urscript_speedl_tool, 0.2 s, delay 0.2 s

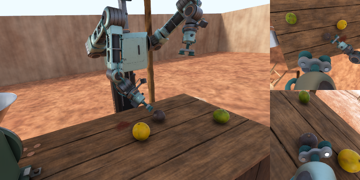R 54 332 630, 69 57 -45, -12 -52 -84, 0. L 245 91 715, -20 96 -21, -98 -20 -1, 40. Camera 397, -3 33 94, 100 8 0

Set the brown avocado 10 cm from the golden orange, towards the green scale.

speedl(in_tool([0.002, 0.000, 0.021, 0.00, 0.00, 0.00]), a=5) # right
rq_move(255) # right
speedl(in_tool([0.000, 0.002, 0.000, 0.00, 0.00, 0.00]), a=5) # left
rq_move(0) # left
